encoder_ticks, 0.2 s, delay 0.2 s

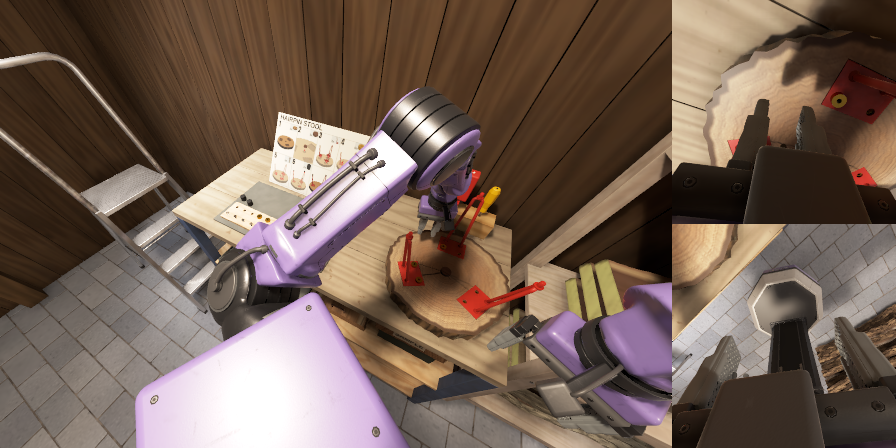R joints 139 27 65 119 104 87 -129, 356 -44 277, 0 0 -100, 0 -100 0, 94. L joints 130 -6 -14 85 34 -53 38, 576 297 116, 4 2 -100, 67 -74 2, 29. Torso joints 792. Base. Head 58 49. Camera 91 66 665, 35 56 -75, 85 -53 0
3632,2357,2793,3403,3233,3038,578,94,3522,1976,1890,3015,2431,1449,2483,29,792,0,0,2048,2708,2605

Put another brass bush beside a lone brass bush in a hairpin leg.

3632,2356,2793,3402,3233,3038,579,94,3648,2039,1779,3228,2454,1517,2520,30,792,0,0,2048,2708,2605
